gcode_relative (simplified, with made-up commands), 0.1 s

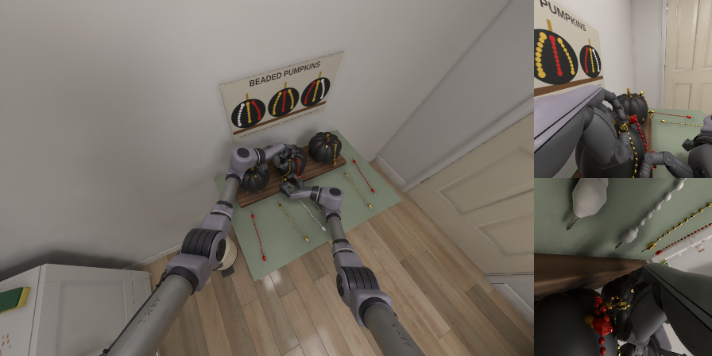R 625 -75 907, 78 60 19, -45 73 -51, 11, tips 15 28 108, 23 65 110, 5 44 74, -11 40 66, -27 38 60. L 664 -97 980, -7 -67 -74, -78 49 -38, 11, tips 15 -28 108, 23 -65 110, 5 -44 67, -12 -42 60, -27 -39 54. Base. Head 0 60. Camera 227 0 1592, 50 0 -87, 0 -100 0

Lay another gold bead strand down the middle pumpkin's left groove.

T1 G91 G1 X0.0 Y-0.3 Z0.8 A0.5 B1.0 C-1.1 S11.2
T2 G91 G1 X-0.8 Y1.1 Z0.8 A0.5 B-1.0 C0.0 S11.5
T2 M100 (middle) 0.0 0.2 1.6
T2 M100 (ring) 0.1 0.2 2.1
